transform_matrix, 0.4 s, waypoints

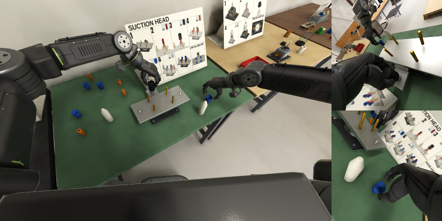R 495 -246 50, 0 0 -100, 74 68 0, 41, tips 13 12 104, 20 66 106, 5 67 105, -8 34 55, -18 33 50. L 543 36 94, 0 3 -100, 12 99 3, 24, tips 13 -22 104, 21 -59 106, 5 -58 105, -8 -34 48, -18 -34 43. Base. Camera 123 -6 507, 54 -4 -84, -7 -100 0
right matrix: -0.678 0.735 0.003 0.495 0.735 0.678 0.000 -0.246 -0.002 0.002 -1.000 0.050; gripper: 0.041; thumb: 0.013 0.012 0.104; index: 0.020 0.066 0.106; middle: 0.005 0.067 0.105; ring: -0.008 0.034 0.055; little: -0.018 0.033 0.050
left matrix: -0.993 0.118 0.004 0.543 0.118 0.993 0.027 0.036 -0.001 0.027 -1.000 0.094; gripper: 0.024; thumb: 0.013 -0.022 0.104; index: 0.021 -0.059 0.106; middle: 0.005 -0.058 0.105; ring: -0.008 -0.034 0.048; little: -0.018 -0.034 0.043
base: 0.000 0.000 0.000

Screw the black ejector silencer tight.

right matrix: -0.678 0.735 0.002 0.496 0.735 0.678 0.000 -0.246 -0.002 0.001 -1.000 0.050; ring: -0.009 0.033 0.056; little: -0.018 0.033 0.049
left matrix: -0.949 0.316 -0.001 0.543 0.316 0.949 0.005 0.035 0.003 0.004 -1.000 0.094; gripper: 0.026; thumb: 0.015 -0.019 0.104; index: 0.020 -0.059 0.105; middle: 0.005 -0.059 0.105; ring: -0.008 -0.034 0.049; little: -0.018 -0.034 0.045
